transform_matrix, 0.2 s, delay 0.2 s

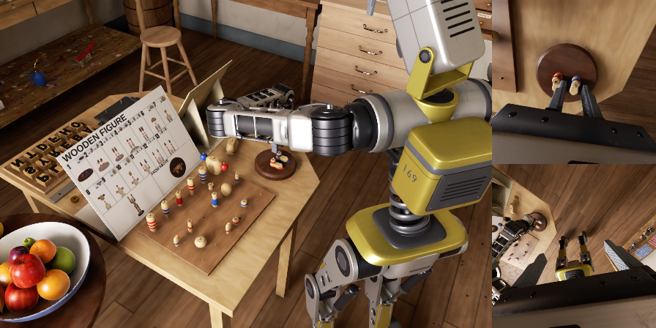R 392 -94 546, 0 0 -100, 0 -100 0, 110. L 439 184 77, 0 0 -100, 64 -77 0, 29. Base. Camera -551 577 983, 70 -20 -68, -27 -96 0
right matrix: 1.000 -0.001 0.000 0.392 -0.001 -1.000 0.001 -0.094 0.000 -0.001 -1.000 0.546; gripper: 0.110
left matrix: 0.769 0.640 0.000 0.439 0.640 -0.769 -0.003 0.184 -0.002 0.002 -1.000 0.077; gripper: 0.029
base: 0.000 0.000 0.000

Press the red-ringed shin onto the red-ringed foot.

right matrix: 1.000 -0.001 0.000 0.392 -0.001 -1.000 0.000 -0.094 0.000 0.000 -1.000 0.546
left matrix: 0.959 0.284 0.002 0.422 0.284 -0.959 -0.002 0.254 0.001 0.003 -1.000 0.109; gripper: 0.033
